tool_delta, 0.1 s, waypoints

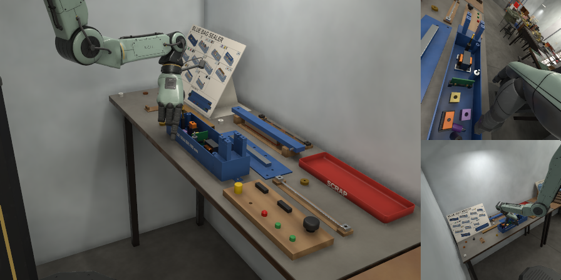R -105 597 1339, -5 99 9, -1 9 -100, 81, tips 19 -13 147, 19 122 149, 8 52 89, -14 48 80. Base. Camera 671, 1 43 90, 100 -2 0

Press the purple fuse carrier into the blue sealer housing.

R500500499500500498499t500501501i500502499m500500499r500500500 B499500500
